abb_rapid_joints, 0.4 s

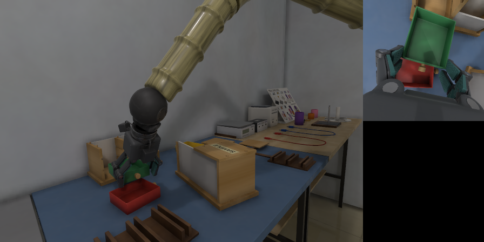R joints 121 -14 26 83 -70 -43 111, 863 82 69, 41 -27 -87, -54 -84 0, 92. Torso joints 621. Base. Camera 542 537 306, 35 -92 -16, -94 -34 -5
MoveAbsJ [120.5,-13.6,26.4,83.3,-69.7,-43.0,111.3], vmax, fine, tool0;
g_MoveTo 91.5;
Set_torso [620.5];
Set_base [0.0,0.0,0.0];

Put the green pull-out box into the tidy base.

MoveAbsJ [119.4,-13.2,25.7,81.5,-69.5,-42.8,109.9], vmax, fine, tool0;
g_MoveTo 83.8;
